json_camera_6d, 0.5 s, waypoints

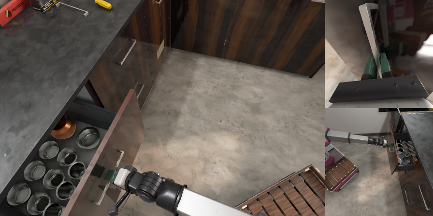R -186 251 713, -81 2 58, -48 -59 -65, 13. Camera 950, -4 -53 -85
{"arm": {"position": [-0.186, 0.251, 0.713], "rotation": [-0.330, 0.805, -0.493, -0.479, -0.593, -0.647], "gripper": 0.013}}

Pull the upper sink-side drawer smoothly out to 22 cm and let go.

{"arm": {"position": [-0.184, 0.250, 0.712], "rotation": [-0.330, 0.805, -0.492, -0.479, -0.592, -0.648], "gripper": 0.028}}
